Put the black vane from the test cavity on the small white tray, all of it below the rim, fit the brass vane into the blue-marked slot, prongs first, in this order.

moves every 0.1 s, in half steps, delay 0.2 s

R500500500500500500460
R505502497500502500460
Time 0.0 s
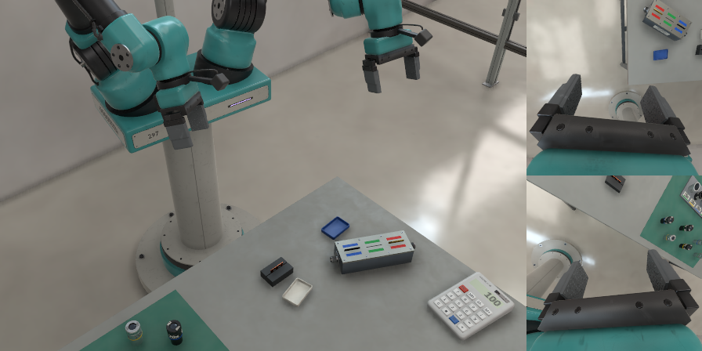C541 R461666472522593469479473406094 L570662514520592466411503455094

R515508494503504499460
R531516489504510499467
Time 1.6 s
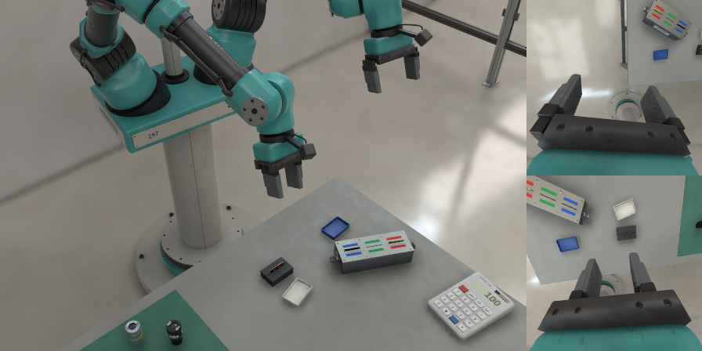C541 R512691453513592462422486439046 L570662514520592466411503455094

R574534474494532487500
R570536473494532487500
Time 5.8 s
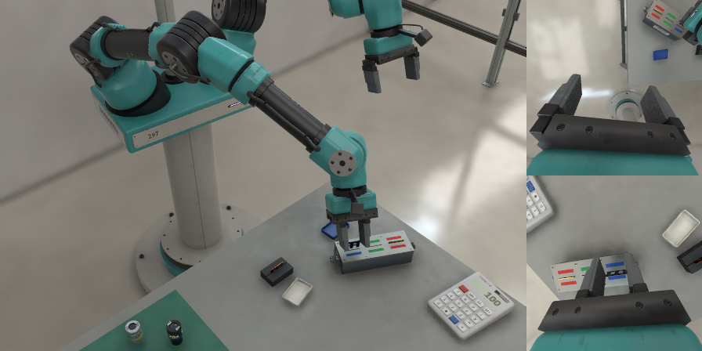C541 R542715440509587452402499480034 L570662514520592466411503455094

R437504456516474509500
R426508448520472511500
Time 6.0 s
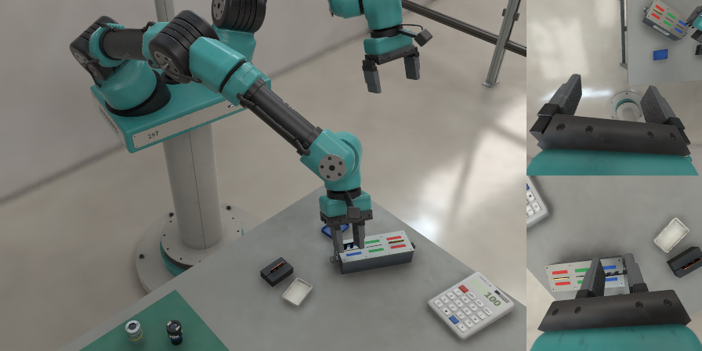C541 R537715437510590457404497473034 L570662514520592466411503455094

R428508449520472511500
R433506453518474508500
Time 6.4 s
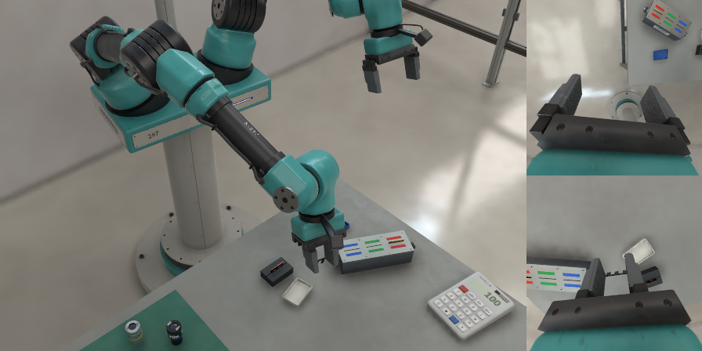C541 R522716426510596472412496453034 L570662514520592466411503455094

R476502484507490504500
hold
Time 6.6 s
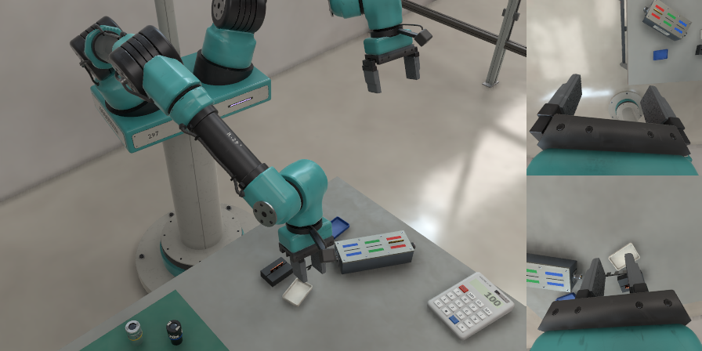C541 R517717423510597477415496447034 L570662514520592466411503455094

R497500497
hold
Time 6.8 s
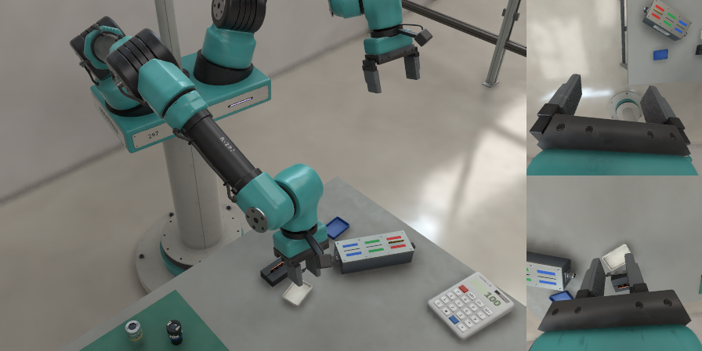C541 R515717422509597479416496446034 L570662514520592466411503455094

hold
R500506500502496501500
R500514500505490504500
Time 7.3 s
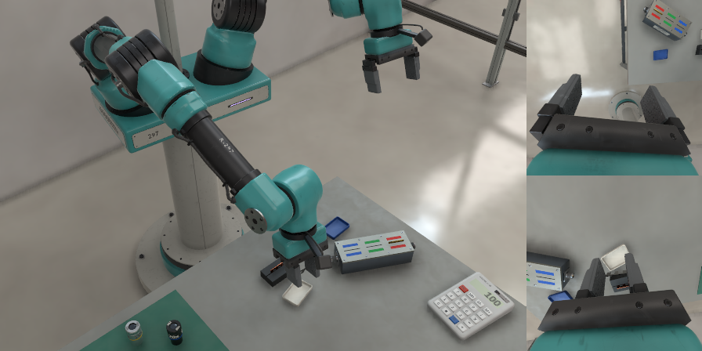C541 R515718422509598480417496444034 L570662514520592466411503455094

R499534502516476509500
R501534503516476509500
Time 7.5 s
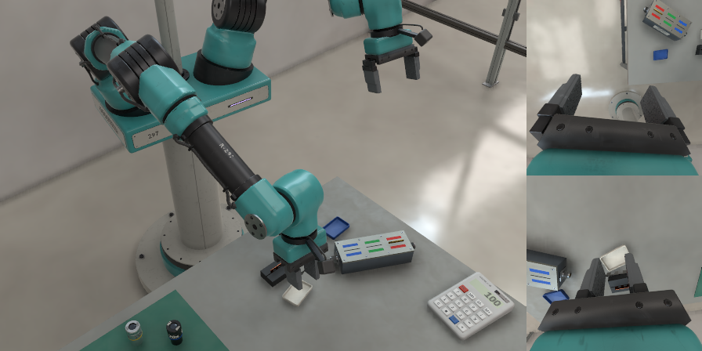C541 R515720422508599485422497438034 L570662514520592466411503455094

R500532500513482506500
R500528500507490504500
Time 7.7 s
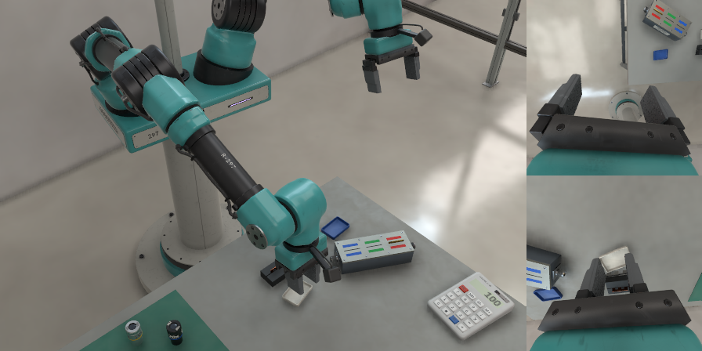C541 R515724422505600492428498431034 L570662514520592466411503455094

R500522500
R502514501502498501510
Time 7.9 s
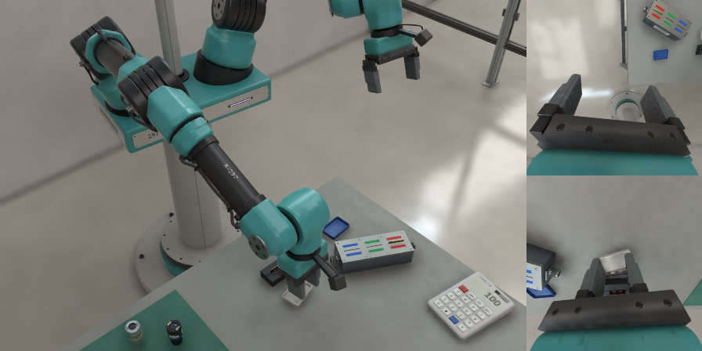C541 R515728422503600496432500427034 L570662514520592466411503455094

R501506498500498500509
hold
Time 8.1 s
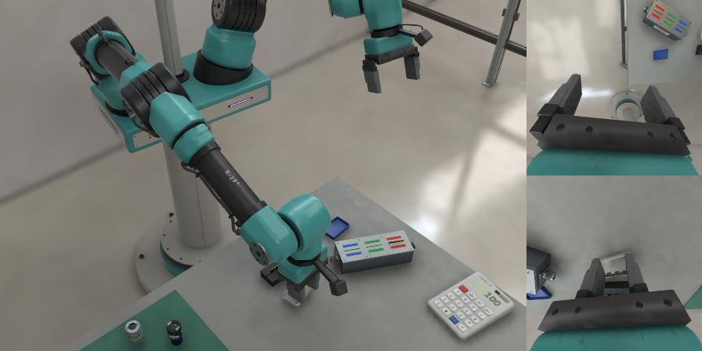C541 R516730422502600497433500426035 L570662514520592466411503455094

R500500500
hold
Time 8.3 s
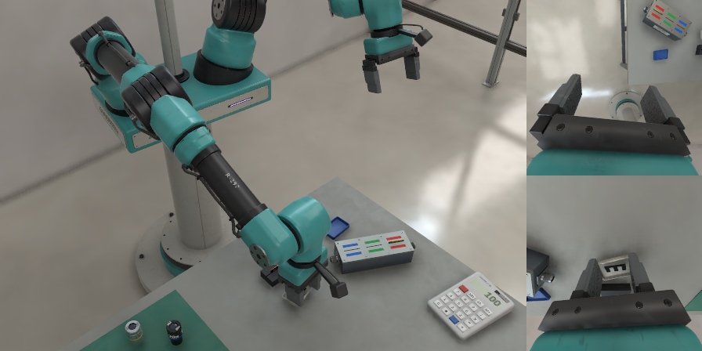C541 R516730422502600497434500425043 L570662514520592466411503455094

hold
hold
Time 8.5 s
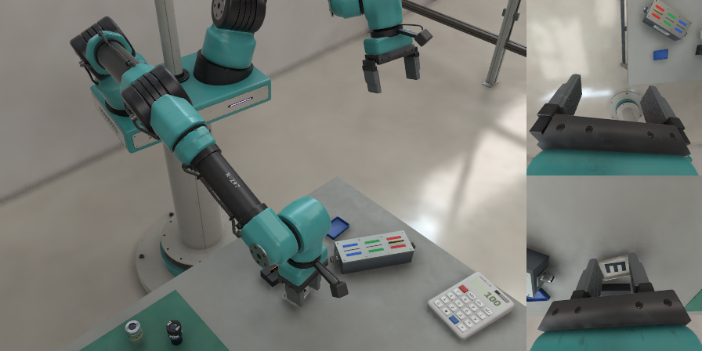C541 R516730422502600497434499425043 L570662514520592466411503455094

R500490500498506499500
R498480499495510496500
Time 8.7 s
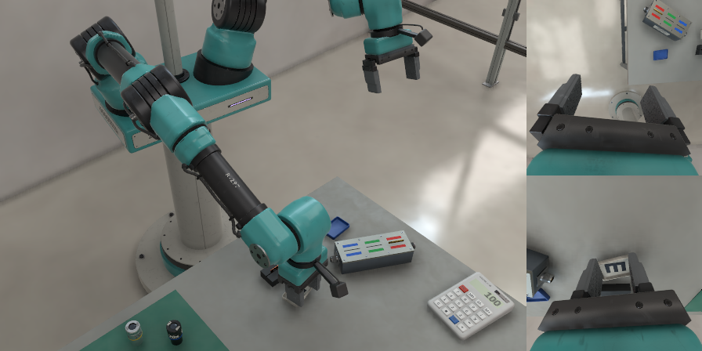C541 R516730422502600497433499425043 L570662514520592466411503455094

R498466499488516492500
R500456500484524491500
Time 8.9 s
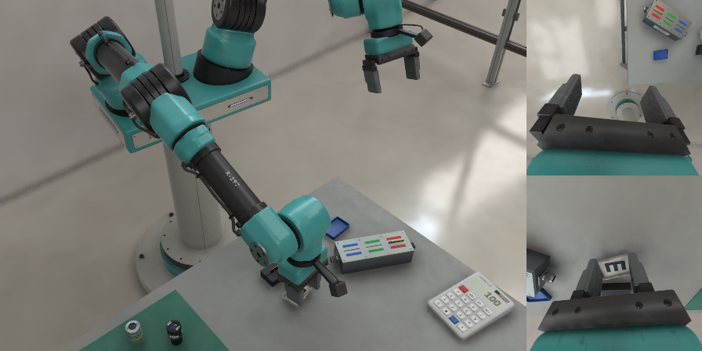C541 R515728422503600495431499428043 L570662514520592466411503455094

R509452505482528490500
R522460509482526490500
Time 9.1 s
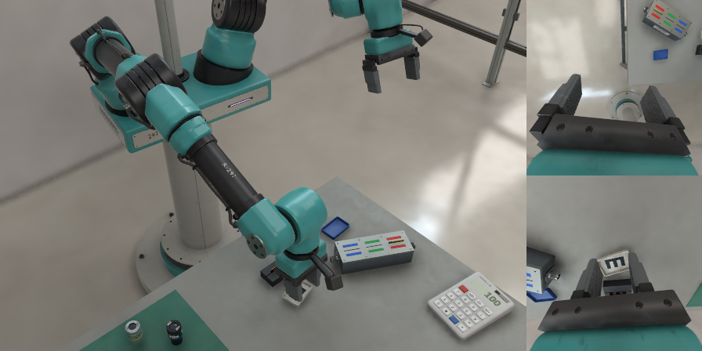C541 R515723422506599488425497434043 L570662514520592466411503455094

R549474523484524491500
R573490533486522491500
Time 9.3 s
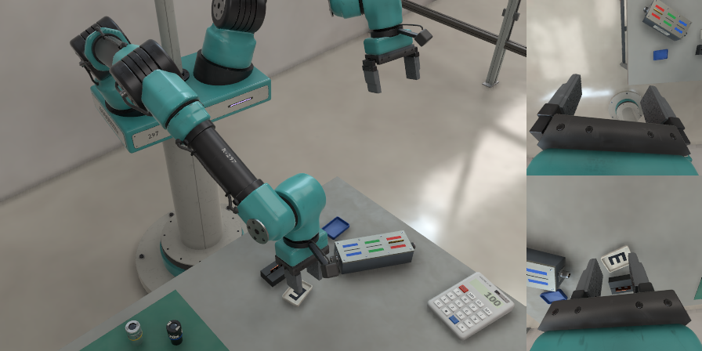C541 R518719423509598481418496443043 L570662514520592466411503455094

R586498539487520494500
R588498540487518494500
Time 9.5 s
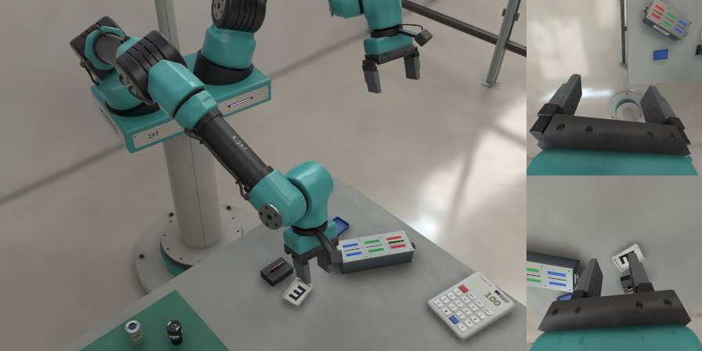C541 R526717427510596475413496450043 L570662514520592466411503455094

R590498540486520491500
R590498540486520491500
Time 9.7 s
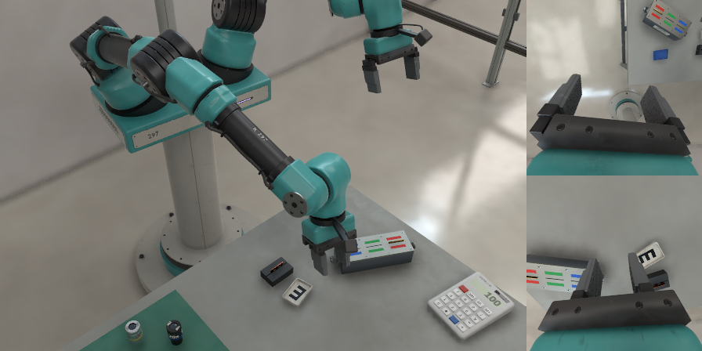C541 R535717431510595469410496457043 L570662514520592466411503455094

R590498540485520493500
R589498542485520493500
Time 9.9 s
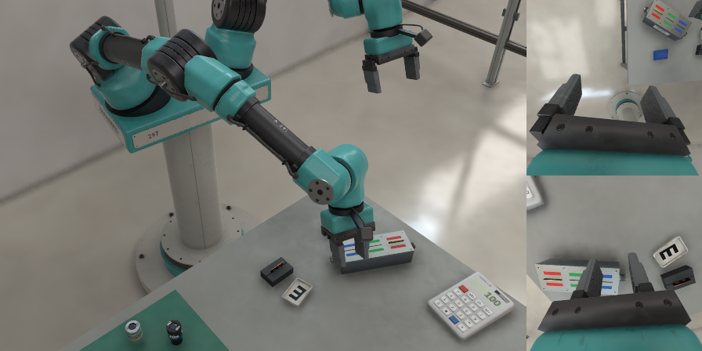C541 R545717435511593464407497464043 L570662514520592466411503455094

R582500540487518494500
R575500535489516494500
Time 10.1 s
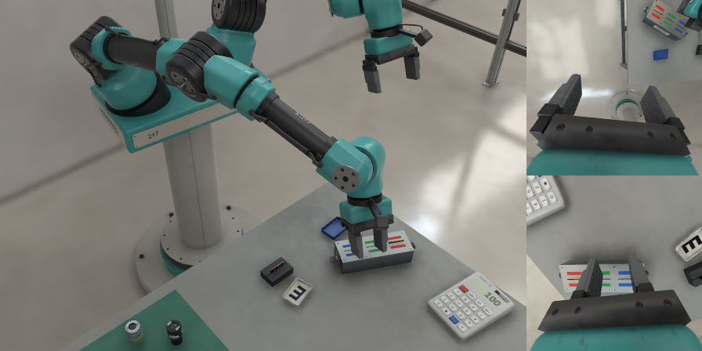C541 R555717440510590458404498472043 L570662514520592466411503455094

R555504524491512495500
R537510516493508496500
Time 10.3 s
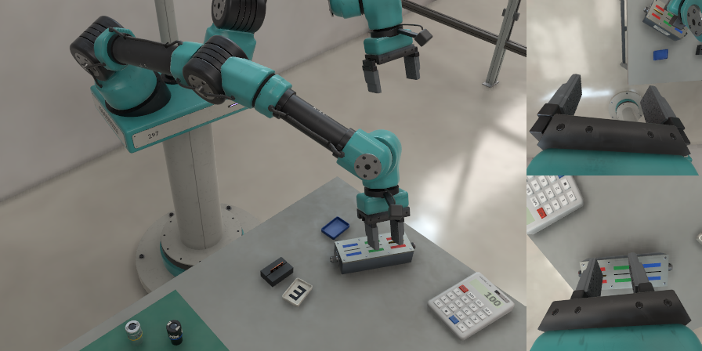C541 R563717444509588453402499478043 L570662514520592466411503455094

R517508506
R506504502
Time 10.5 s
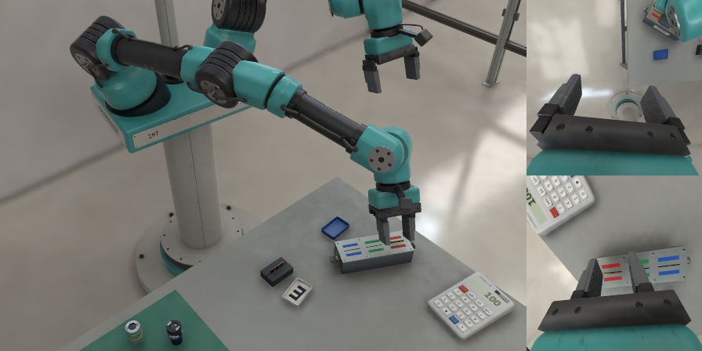C541 R567718446509587451402500482043 L570662514520592466411503455094

hold
hold
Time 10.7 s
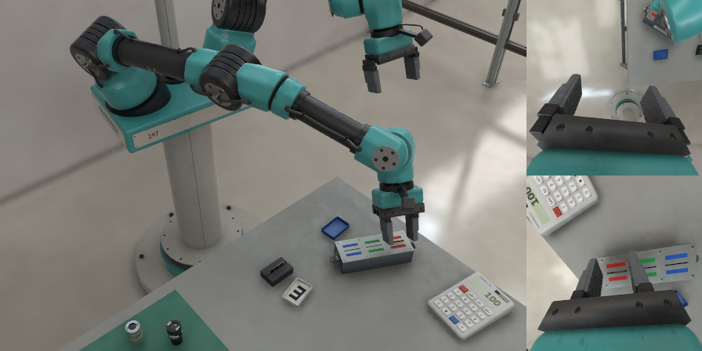C541 R568718446509586450402500482043 L570662514520592466411503455094

hold
R499506502
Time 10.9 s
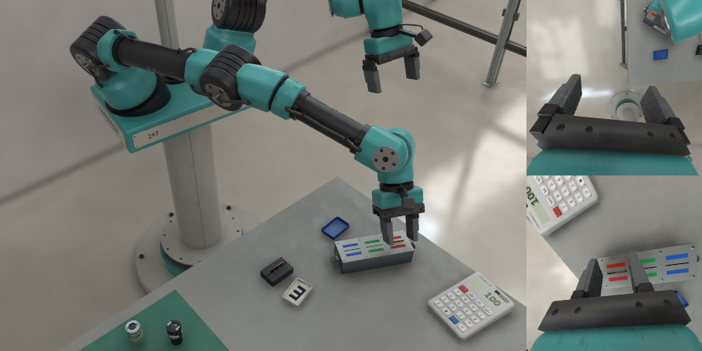C541 R568718446509586450402500482043 L570662514520592466411503455094

R499510502
R499512502
R500512500
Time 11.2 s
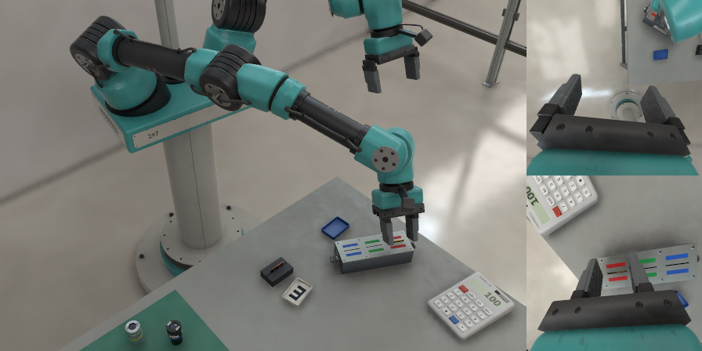C541 R568719446509586450402500482043 L570662514520592466411503455094

R500510500
R500506500
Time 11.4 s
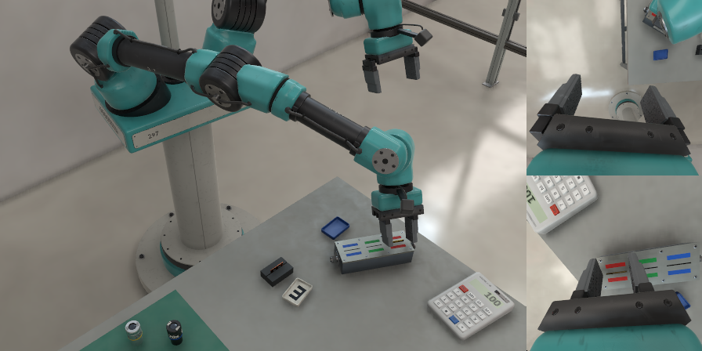C541 R568720447509586450402500482043 L570662514520592466411503455094

hold
hold
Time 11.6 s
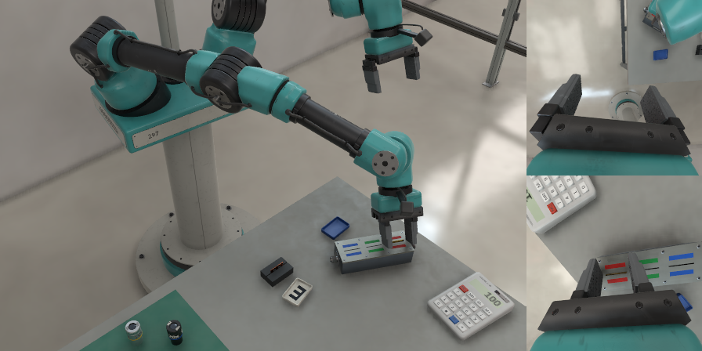C541 R568722446509586450402500482043 L570662514520592466411503455094

hold
hold
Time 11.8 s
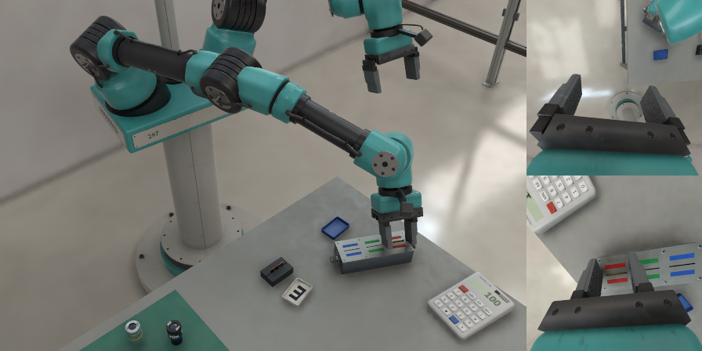C541 R568722447509586450402500482043 L570662514520592466411503455094

R500498500500500500460
R501498498500500500460
R500500500500500500463
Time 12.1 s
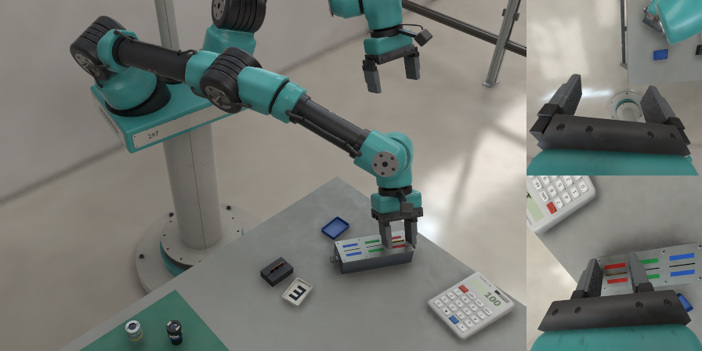C541 R568722447509586450402500482037 L570662514520592466411503455094

hold
hold
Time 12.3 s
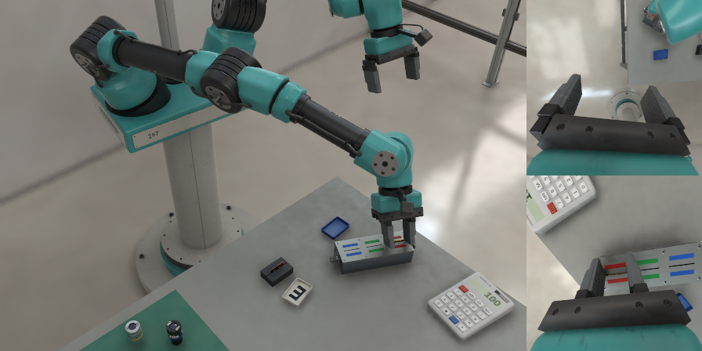C541 R568722446509586451402500482034 L570662514520592466411503455094

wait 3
R500498500
R500494500
R500488500
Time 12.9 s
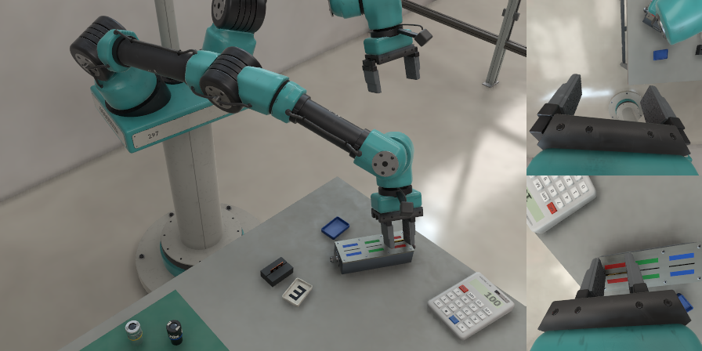C541 R568722447509586450402500482034 L570662514520592466411503455094

R500484500
R500476500
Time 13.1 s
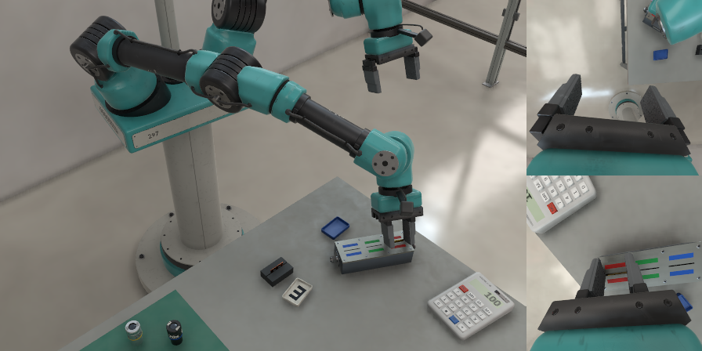C541 R568721447509586450402500482034 L570662514520592466411503455094

R496470499
R482476498
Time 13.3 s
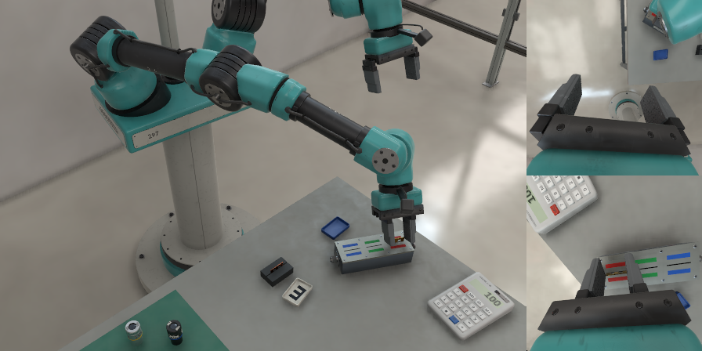C541 R568719446509586450402500482034 L570662514520592466411503455094

R462486494
R439496488
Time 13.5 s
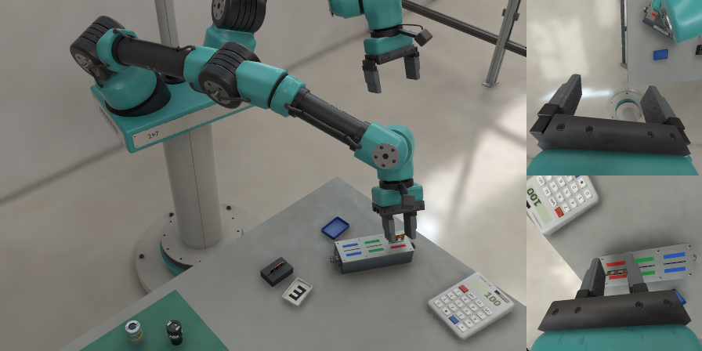C541 R567715446509586450402500482034 L570662514520592466411503455094

R423502485502500501500
R420502486
